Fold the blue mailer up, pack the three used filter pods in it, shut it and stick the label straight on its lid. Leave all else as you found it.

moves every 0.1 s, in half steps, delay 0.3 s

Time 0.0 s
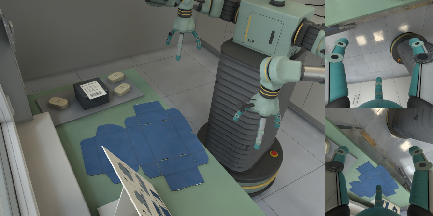C539 R525650545500600500573500432142t500418647i571541647m429541647e495614605 L586669439500600500427500568142t500582647i571459647m429459647e656615447

R501498502 L501498502
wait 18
B503502498
B510508493
R502498499 B519516486
B529523480
B538529474
B545535470
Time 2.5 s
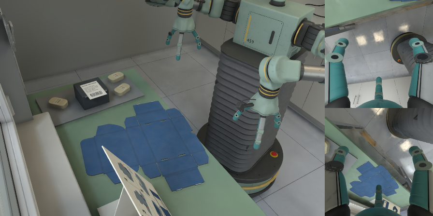C539 R525650545500600500573500432142t500418647i571541647m429541647e495614604 L586669439500600500427500569142t500582647i571459647m429459647e655615445

B549538466
B552540464
B553540463
B552540464
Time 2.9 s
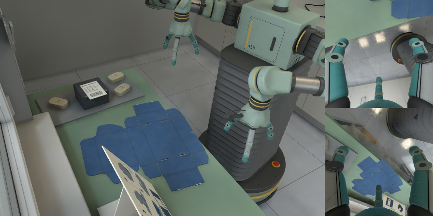C539 R520650533500600500568500426142t500418647i571541647m429541647e496614594 L573669423500600500433500574142t500582647i571459647m429459647e643615425

B548537467
B542533471
B535527475
B527521481
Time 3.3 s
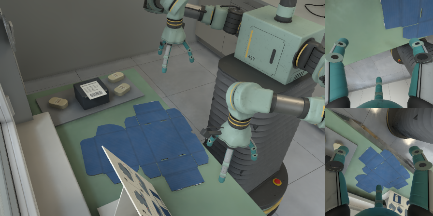C539 R513650517500600500559500420142t500418647i571541647m429541647e495614581 L553669402500600500441500581142t500582647i571459647m429459647e623615397

B517514488
hold
hold
hold
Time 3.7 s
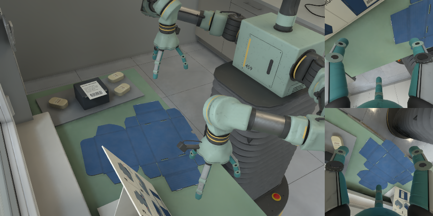C539 R506650507500600500553500415142t500418647i571541647m429541647e493614573 L538669389500600500447500585142t500582647i571459647m429459647e608614379

hold
hold
hold
hold
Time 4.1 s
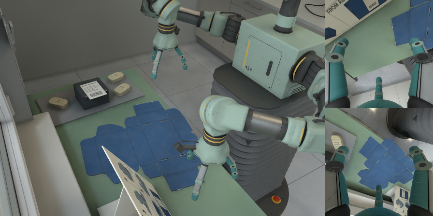C539 R506650506500600500552500415142t500418647i571541647m429541647e493614572 L537669388500600500448500585142t500582647i571459647m429459647e606614377

hold
hold
R518510491499484503500t500508500i493496500m507496500 L489498517500468500500t500492500i493504500m507504500
R532522479498470505500t500512500i490494500m510494500 L473498535497434499500t500488500i489506500m511506500
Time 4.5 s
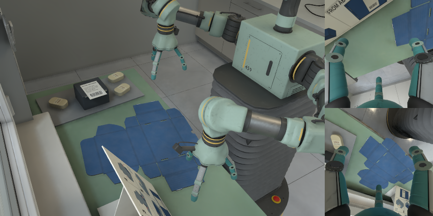C539 R505650506500600500553500415142t500418647i571541647m429541647e493614571 L536669388500600500448500585142t500582647i571459647m429459647e606615377

R544532468498456505500t500511500i490494500m510494500 L462500547497408499500t500489500i490506500m510506500
R548534466497452508500t500508499i491495499m509495499 L458500554497396499500t500491500i492505500m508505500
R550536467499448507500t500506500i491495500m509495500 L457498556496392500500t500494500i496502500m504502500
R552536466499448507500t500505500i491495500m509495500 L457498556496390502500t500498500i499500500m501500500
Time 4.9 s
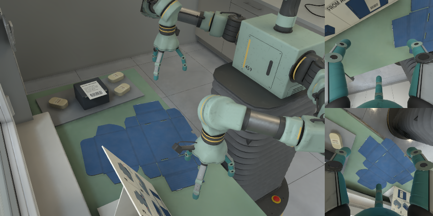C539 R507652505499600500558500418133t500425647i564537647m436537647e492614570 L535669390500600500438500578133t500575647i565463647m435463647e604615378

R552536466499448507500t500506500i490494500m510494500 L456498557496390502500t500498501i489506501m511506501
R551536464499448507500t500507500i490494500m510494500 L455498556496390502500t500502500i499501500m501501500
R551536464500448509500t500508500i490494500m510494500 L455498556496390502500t500497500i494504500m506504500e438522537
R552536466500448509500t500508500i490494499m510494499 L457498556496390502500t500499499i504498499m496498499e439524539
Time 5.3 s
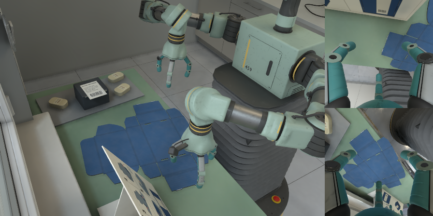C539 R514658499495600499577503436110t500435647i553531647m447531647e491616562 L528669398501600498406502533117t500566647i558467647m442467647e596617381

R552536466500448509500t500508500i490494495m510494495 L457498556496392502500e440524541
R552536466502450508500t500508500i490494491m510494491 L457496556495392503500e437524544
R552536466502450508500t500509500i489494487m511494487 L456498557495390503500
R552536466503450510500t500511495i490494490m510494490 L456498557496390505500
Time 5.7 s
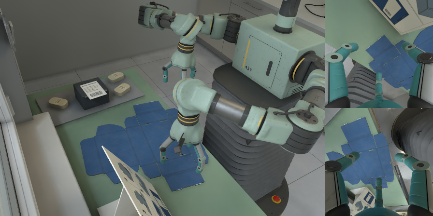C539 R522664494491600497591507460085t500444647i542524647m458524647e490618553 L521669406502600497403501475108t500564647i553470647m447470647e587620387

R552538466503448510500t500512492i495497495m505497495 L456500557496390505500e443512550
R551536464503448510500t500512488i497498498m503498498 L457498555496390505500e447504553
R553536463503448510500t500513490i497499499m503499499 L457498555496392505500e448496555
R552536466506450511500t500510494 L457498556496392505500e452494555
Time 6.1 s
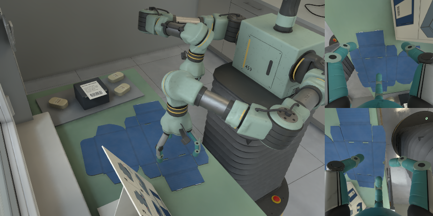C539 R529670488488599495598512486056t500455646i528516634m472516634e491620542 L514669415502600496433498425113t500565647i556468647m444468647e578623393

R551534464506450511500t500505501i493496497m507496497 L457496556494392506500e450492560
R550534467506452511500t500493504i499499500m501499500 L458496554495396507500e453492557
R538526478504464507500t500498499 L471500540496422505500
R522512486t500501497 L483496523497454504500
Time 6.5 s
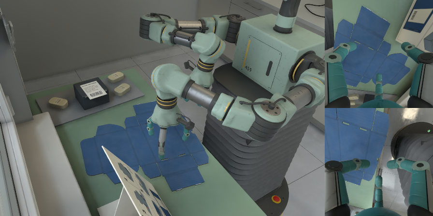C539 R536675483484599494598516511042t500470634i524514632m476514632e493621530 L508670422503600495479496402114t500565647i556468647m444468647e570623401

hold
Rt500503499 L500498504
R503498501
hold
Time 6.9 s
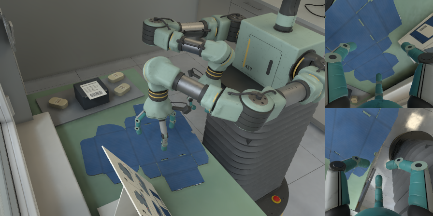C539 R543680478481598492591521535039t500470634i522513632m478513632e497620520 L501669430503600494531493405114t500565647i556468647m444468647e564622408

Rt500501500
hold
R503496501 L504496500
R504494503 L505494502
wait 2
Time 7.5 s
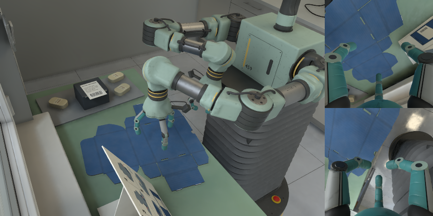C539 R543680478481598492591521536037t500473633i523513632m477513632e497621520 L501669430503600494534493406114t500565647i556468647m444468647e564622408

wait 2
R503502501 L503500501
R503514501e499518503 L503512501e497518504
R503532501e499536503 L503530501e497536504
R503550501e499554503 L503552501e497554504
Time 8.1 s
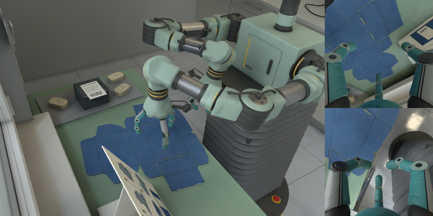C539 R544680478481598492591521536037t500473633i523513632m477513632e497620520 L501669431503600494534493406114t500565647i556468647m444468647e564622408

R500564500e499566503 L501564502e497564504
R500564500e497566504 L501566502e497566504
R501558502e497560504 L503558501e497560504
R503550501e499554503 L503550501e497556504
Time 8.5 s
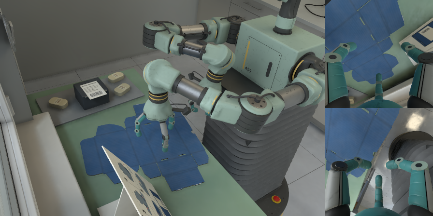C539 R544683478481598492591521536037t500473633i523513632m477513632e497624520 L501672431503600494534493406114t500565647i556468647m444468647e564626408

R503542501e499548503 L503540501e498548505
R503528501e500536504 L503526501e497536504
hold
hold
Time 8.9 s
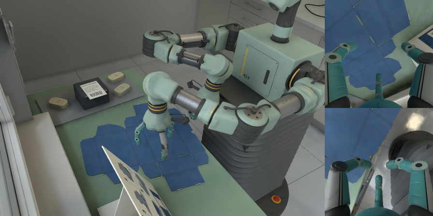C539 R543694478481598492591521536037t500473633i523513632m477513632e497634520 L501683431503600494534493406114t500565647i556468647m444468647e564635408

hold
hold
hold
Rt500515501
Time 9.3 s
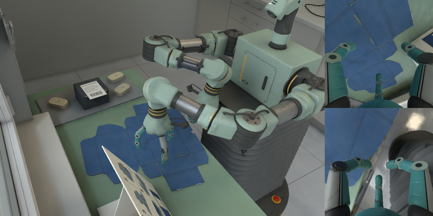C539 R544698478481598492591521536037t500473633i523513632m477513632e497638520 L501686430503600494534493406114t500565647i556468647m444468647e564639408

Rt500512504
Rt500518497
Rt500521488
Rt500521487
Rt500519486
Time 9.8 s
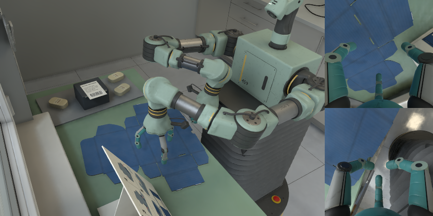C539 R544698478481598492591521536030t500483635i523513632m477513632e497638520 L501687430503600494534493406114t500565647i556468647m444468647e564639408

Rt500517487
Rt500516487
Rt500513489
hold
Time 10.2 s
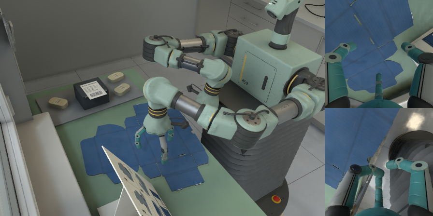C539 R544698478481598492591521536023t500507622i523513632m477513632e497638520 L501687431503600494534493406114t500565647i556468647m444468647e564639408

Rt500504497
Rt500501500
hold
Rt500500501
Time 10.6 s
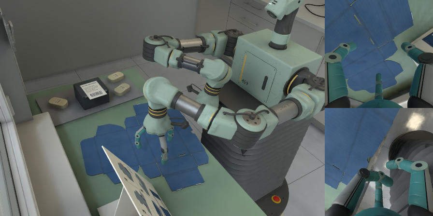C539 R544698478481598492591521536035t500524608i523513632m477513632e497638520 L501687431503600494534493406114t500565647i556468647m444468647e564639408

Rt500500501 L500504500
Rt500500502 L493534499
Rt500500502 L486568499500498500500
Rt500500502 L483588498
L485588497
Rt500500501 L492572497
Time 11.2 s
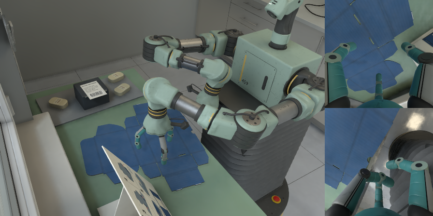C539 R544698478481598492591521536036t500525609i523513632m477513632e497638520 L501688430503600494534493406114t500565647i556468647m444468647e564640408

L497556499e498530505
L501534502
L506528499
L517526489497498499500
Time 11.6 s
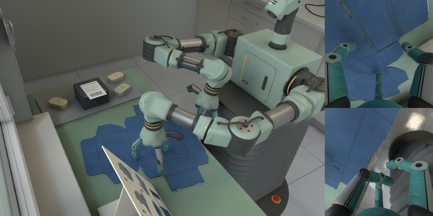C539 R543698478481598492591521536036t500525611i523513632m477513632e497638520 L498700430503600494535493406114t500565647i556468647m444468647e563649410

L531526477
L543526466495496498500
L549524460494496497500i502503502
L543524466i503504503m503504502
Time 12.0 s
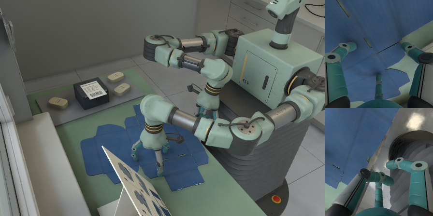C539 R544698478481598492591521536036t500525611i523513632m477513632e497638520 L498702430501600496535495406114t500565647i556467646m443468646e563649409

Li501506503m505506502
Li501509503m506507503
Li501511502m507509502
Li501513502m508510502
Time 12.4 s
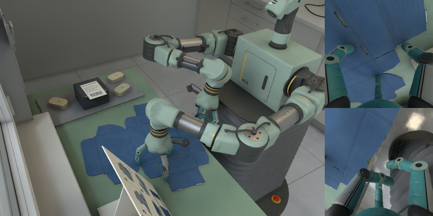C539 R544698478481598492591521536036t500525611i523513632m477513632e497638520 L503702426502600497537496407120t500565647i555459645m439463645e568650403

Li501514502m509511502
R497502499 Li501515502m510511502
R475526509 L508524494i500514502m510511502
R453554518 L505524497i499515502m511511502
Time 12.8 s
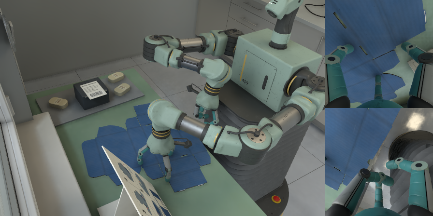C539 R544698478481598492591521536036t500525611i523513632m477513632e497638520 L504702425501600497537497407120t500565646i555459646m440463646e569650402

R449572520502502499500 L504524498i499516502
R457574513 L504524498i498516502m511511503
R463552499 L505524497i497515502m511510503
R463528490 Li496514502
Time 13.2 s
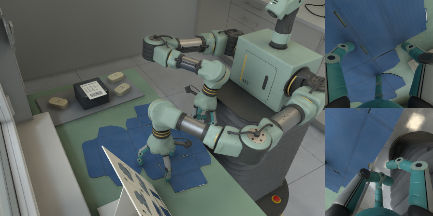C539 R542700478481598492591521536036t500525611i523513632m477513632e495640524 L504702425501600497537497407119t500565647i558463646m441465646e569650402

R471500488 Lm511508502
R483482493 Li494513502m511507502
R493468495
R495460496501500497500 Li493513502m511506502
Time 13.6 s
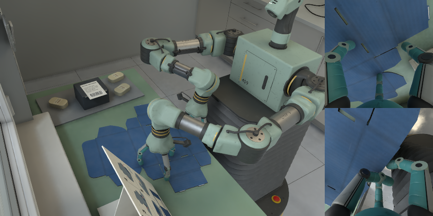C539 R534710480481598493591520535036t500525611i523513632m477513632e493646530 L503702426501600497537497407116t500565647i560468646m443469647e568650402

R490456494502500495500 Li492512502
R485454492503500494500 Li491512502m512505502
R478454489503500492500
R472454485503500492500 Li490512502m512505501
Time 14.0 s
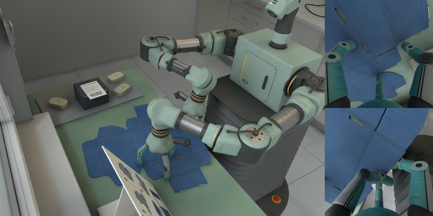C539 R532707479481598493591520535037t500525611i523514633m477514633e493644532 L503702426501600497537497407116t500565647i560468646m443470647e568650403

R467458484503500492500 Li489512502m512504501
R461466482503500492500
R456474480503500492500 Li488512502m513504501
R453480480503500494500 Lm513503501
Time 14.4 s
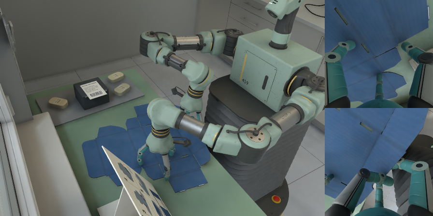C539 R530702479484599494592517535038t500525611i523515633m477515633e492640534 L503702426501600497538497407116t500565647i560468646m443469647e568650403

R450488479 Li487512502
R450496479501500497500t500500499 Lm513502502
R453504480t500499498 Li486512502
R454512481 Lm514502502
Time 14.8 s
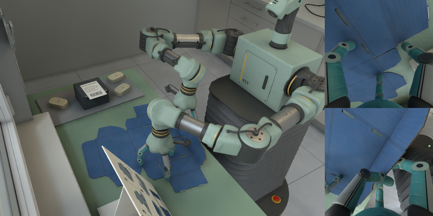C539 R523697476489599496593512536039t500526610i524516633m477516633e492637537 L504702426501600497538496407115t500565647i559467646m443469646e568650403

R458518481t500500501 Li485513502
R461522482 Lm514501502
R465524485
R470524486 Li484513502m515501502
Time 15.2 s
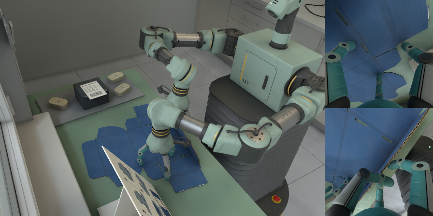C539 R516696473491599496593510536038t500525609i524516633m477516632e492637538 L504702426501600497538496407116t500565647i559467646m443469646e568650403

R477522490
R477524492 Li483513501m515500501
R480524492t500500501 Lm516500501
R483524493 Lm517499501
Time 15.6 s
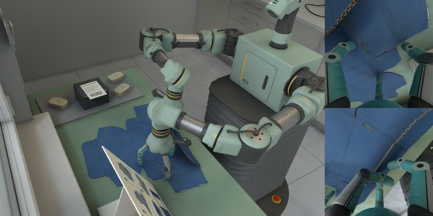C539 R512699472491600496593510536039t500525611i524516632m477516632e491639539 L504702426501600497538496407116t500565647i559467646m443469647e568650403

hold
R488518495 Li485513502m518498501
R500506500 Lm519498501
R514492504
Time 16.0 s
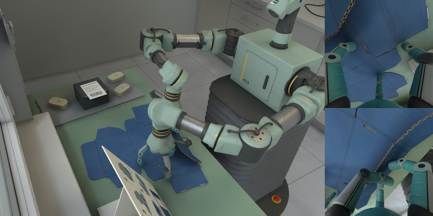C539 R510700471491600496593510536040t500525611i524518631m477518631e491639539 L504702425501600496538496408115t500565647i556468646m441469647e568650403

R528480510 Lm519497501
R540476515
R549476519m499498501 Lm518497501
R551480520i500500501 Li484511502m518497501
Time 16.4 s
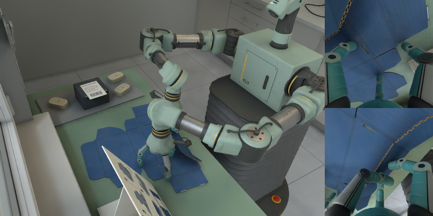C539 R510700471491600496593510536039t500526611i524517631m478517631e491639539 L504702425501600496538496408114t500565647i557469646m443469646e568650403

R549480519i500499500m499499501 Li483510503
R542474516t500500499m500499500 Lm518496501
R533456512501500502500t500499498
R524442508t500499500
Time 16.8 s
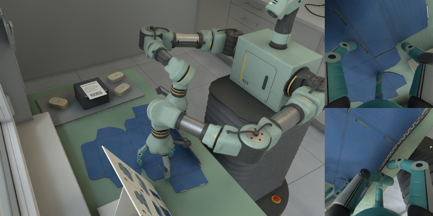C539 R516696473490599496593511536037t500526611i523514632m477514632e491637538 L504702425501600497538496408114t500565647i557469646m444469646e568650402

R514448504t500500501 Li483510502
hold
R503486501
hold
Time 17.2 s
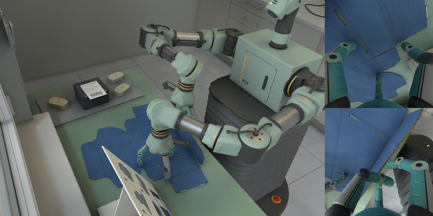C539 R522691476489599496593511536036t500525610i524513632m477513632e492633538 L504702425502600497539496408114t500565647i557468647m444468646e568650402

Li483510502
hold
hold
Li483509502
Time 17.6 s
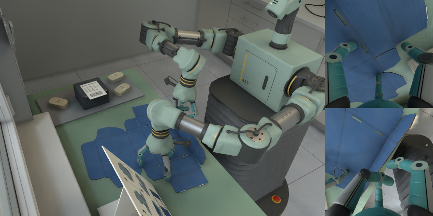C539 R523687476489599496593511536036t500526611i524513632m477513632e493631537 L504702425502600497539496408114t500565647i557468647m443468646e568650402

R499500498
Lm519496501
hold
hold
R480490506497520495500t500488509i492496500m508496500 L507512501t500496500i488506501m514500501
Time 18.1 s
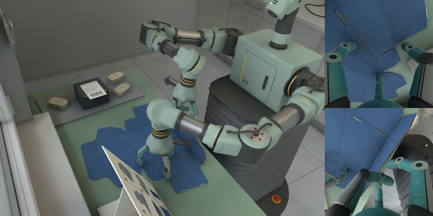C539 R523687476489599496593511536036t500525611i524513632m477513632e493631537 L504702425502600497538496408114t500565647i556468647m443468646e568650402

R462482513496542488500t500461520i499500500m501500500 L506498503t500488500i488507500m513505500
R442476519496560484500t500451520i501501500m499501500 L503482510i490506500m512506500
R435476523496566484500m496502500 L495466516493504499500t500492500i490506500m511506500
R428478522497568486500t500481503 L478460518494510506500t500496500i490506500m510507500
R423482518497568486500i501501500 L459462517493516513500i490506498m510507498
